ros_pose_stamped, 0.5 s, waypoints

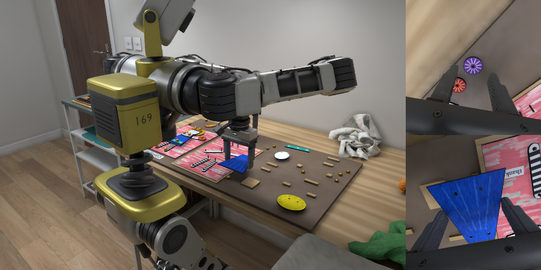R 271 -97 69, 0 0 -100, -8 100 0, 82. L 576 64 58, 0 0 -100, -82 -57 0, 46. Base. Camera -427 -668 555, 63 67 -40, 72 -70 -3
right_pose: {position: {x: 0.2713, y: -0.0968, z: 0.0688}, orientation: {x: 0.040, y: -0.999, z: 0.002, w: 0.001}}
right_gripper: {position: 0.0819}
left_pose: {position: {x: 0.5761, y: 0.0636, z: 0.0584}, orientation: {x: 0.886, y: -0.463, z: 0.000, w: 0.001}}
left_gripper: {position: 0.0461}
base: {forward: 0.0000, left: 0.0000, turn_left: 0.000}

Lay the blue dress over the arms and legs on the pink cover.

right_pose: {position: {x: 0.3017, y: 0.0124, z: 0.0638}, orientation: {x: 0.039, y: -0.999, z: 0.000, w: 0.001}}
right_gripper: {position: 0.0766}
left_pose: {position: {x: 0.5761, y: 0.0636, z: 0.0585}, orientation: {x: 0.886, y: -0.464, z: 0.000, w: 0.001}}
